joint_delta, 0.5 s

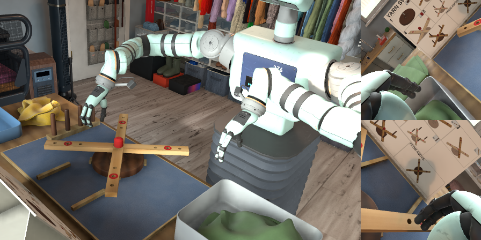R joints 30 78 -22 112 81 -74 56, 503 -363 142, -1 -1 -100, 100 7 -1, 36, tips 13 15 104, 17 64 105, 3 64 105. L joints 83 50 -65 138 99 -127 144, 394 76 204, 0 -1 -100, -100 1 0, 81, tips 13 10 103, 18 -89 104, 3 -90 105. Torso joints 237. Base. Camera 1075 446 678, -69 -56 -46, -66 74 9

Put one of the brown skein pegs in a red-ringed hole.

R503509517369473479583499t500500500i500499500m500500500
